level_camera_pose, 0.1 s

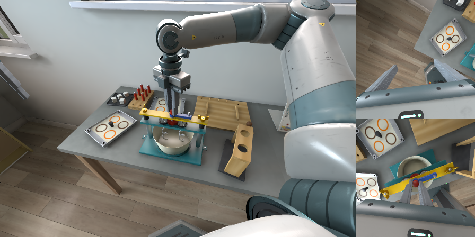R -22 344 402, 0 100 1, 74 0 -68, 21. L -592 254 351, 0 100 0, 93 0 38, 128. Base. Head -22 44. Camera 566, 0 70 72, 100 0 0
R494586351500600501574500432021 L352564338500600500593500538128 B500500500 E500500

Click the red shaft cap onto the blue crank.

R494588351500600500574499433010 E501500
